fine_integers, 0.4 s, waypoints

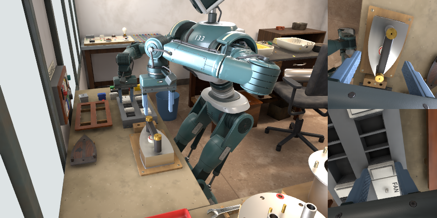R 411 -142 50, 2 0 -100, 99 -11 2, 44. L 398 297 196, 0 0 -100, 99 -11 0, 75. Base. Camera 649 979 560, -33 -83 -45, -93 37 0
41076,-14213,5003,23293,20904,213,4376,39784,29707,19572,23432,20918,73,7473,0,0,0

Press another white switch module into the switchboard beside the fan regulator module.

41043,-14297,4553,23232,20971,75,3576,39956,29647,19525,23367,21069,-20,7473,-49,33,3
